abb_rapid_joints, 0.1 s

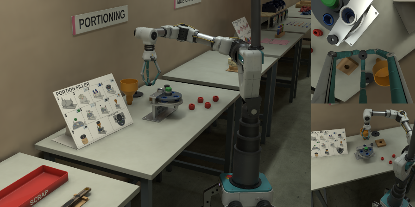R joints 108 36 -93 82 -81 96 -115, 589 -126 162, 0 0 -100, 95 -32 0, 25, tips 0 -19 198, 16 9 199, -17 9 199. Torso joints 295. Base. Camera 656 2279 900, -4 -94 -34, -100 4 0
MoveAbsJ [107.7,35.8,-93.4,82.3,-80.5,95.7,-114.8], vmax, fine, tool0;
g_MoveTo 24.8;
Set_thumb [0.0,-19.1,198.3];
Set_index [15.7,8.7,198.9];
Set_middle [-16.9,9.4,199.0];
Set_torso [295.1];
Set_base [0.0,0.0,0.0];

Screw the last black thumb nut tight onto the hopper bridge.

MoveAbsJ [109.0,27.8,-91.7,79.6,-78.7,97.3,-116.3], vmax, fine, tool0;
g_MoveTo 10.3;
Set_thumb [0.0,-6.8,195.0];
Set_index [-3.0,-0.4,191.9];
Set_middle [2.4,-2.1,192.0];
Set_base [-0.1,0.0,0.0];
